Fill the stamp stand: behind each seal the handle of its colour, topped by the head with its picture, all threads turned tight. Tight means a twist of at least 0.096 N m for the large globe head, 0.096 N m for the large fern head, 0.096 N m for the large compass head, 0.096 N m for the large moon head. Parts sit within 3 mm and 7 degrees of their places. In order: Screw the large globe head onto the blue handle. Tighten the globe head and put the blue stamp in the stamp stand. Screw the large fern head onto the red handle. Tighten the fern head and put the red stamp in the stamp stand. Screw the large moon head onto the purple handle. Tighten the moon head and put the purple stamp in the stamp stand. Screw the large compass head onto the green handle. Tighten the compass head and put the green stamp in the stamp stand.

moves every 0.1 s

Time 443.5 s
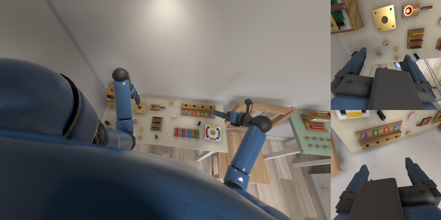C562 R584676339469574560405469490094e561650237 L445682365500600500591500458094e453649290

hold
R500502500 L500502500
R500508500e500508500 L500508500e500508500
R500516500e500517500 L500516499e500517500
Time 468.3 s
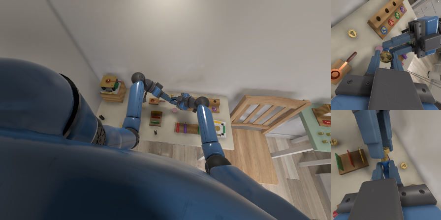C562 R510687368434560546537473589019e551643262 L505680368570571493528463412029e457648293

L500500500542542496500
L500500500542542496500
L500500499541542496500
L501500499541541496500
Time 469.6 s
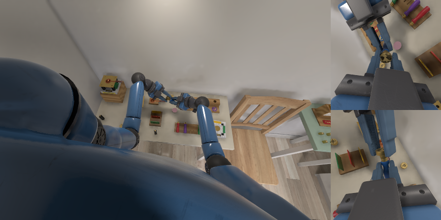C562 R510687368435560546537473589019e551643262 L505680368570571493436559452029e457648293

hold
L500499500497497500500
L500499500483483502500
L500499500468467503500
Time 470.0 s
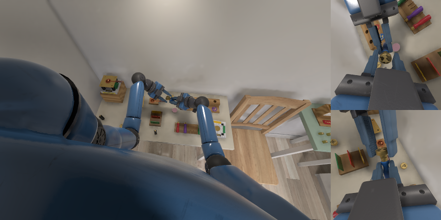C562 R510686368435560546537473589019e551642262 L505680368570571493445547431037e457648293

L500499500461461503500
L500500500460460503500
L500500500460459504500
L500500500460459504500
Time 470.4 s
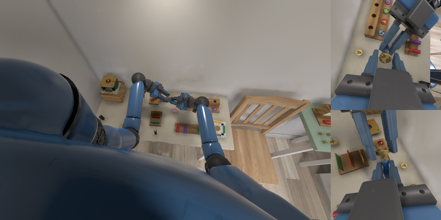C562 R510687368435560546537473589019e551642262 L505680368570571493500491400037e457648293

L500499500460460504500
L500499499460460503500
L500500499460460503500
L500500500460459504500
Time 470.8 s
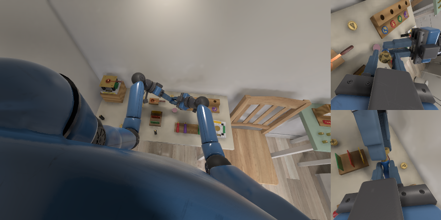C562 R510687368435560546537473589019e551642262 L505680368570571493554441440037e457648293

L500500500460459504500
L500500500460460503500
L500499500460460503500
L500499500460460504500
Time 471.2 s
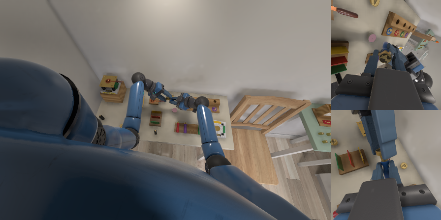C562 R510687368435560546537473589019e551642262 L505680368570571493570433523037e457648293

L500500499460459504500
L500500499460459503500
L500499500460460503500
L500499500460460504500
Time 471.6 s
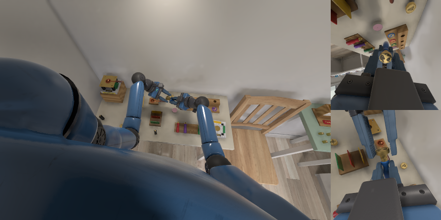C562 R510687368435560546537473589019e551642262 L505680368570571493537473589037e457648293

L500500500460459504500
L500500500460459504500
L500499500461459503500
L500499499464462503491
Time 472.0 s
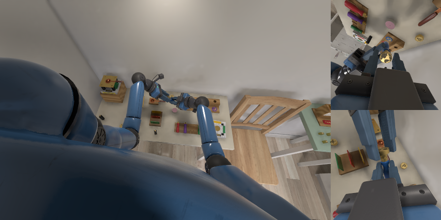C562 R510687368435560546537473589019e551642262 L505680368570571494477531592037e457648293

L500500499477477502500
L500500500492492501500
hold
L500500499503503500500
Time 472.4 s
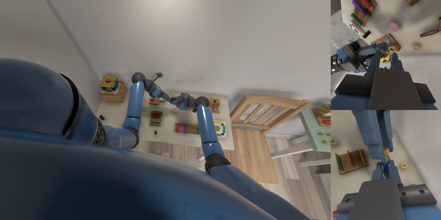C562 R510686368434560546537473589019e551642262 L505680368570571494465542584029e457648293

L500500499517518498500
L500499499532533497500
L500499499538539497500
L500500499539540497500
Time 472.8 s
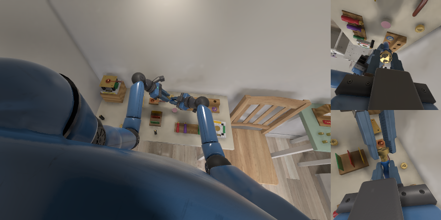C562 R510686368434560546537473589019e551643262 L505680368570571493512498599029e457648293

L501500500540541496500
L500500500540541496500
L500499500540541496500
L500499499540541497500
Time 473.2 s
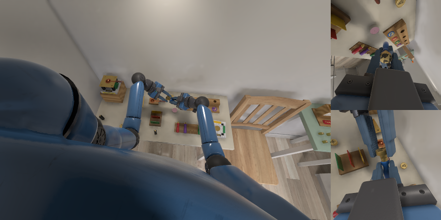C562 R510686368435560546537473589019e551642262 L505680368570571493561445556029e457648293

L500500499540541497500
L501500499540541496500
L501500500540540496500
L500499500540540497500
